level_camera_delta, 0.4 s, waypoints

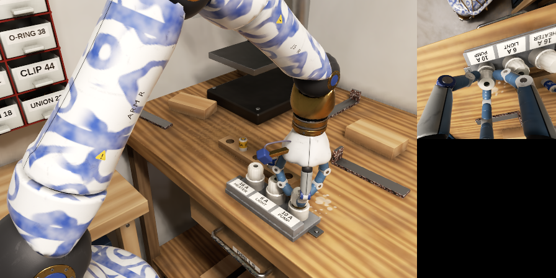R 163 497 585, -1 100 0, 12 0 99, 28, tips 0 -21 146, 20 10 146, -20 12 146. Base. Camera 1445, -2 53 85, 100 4 0

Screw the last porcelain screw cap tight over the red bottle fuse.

R501500500499605500485t500509496i483495493m514490493 B500500500
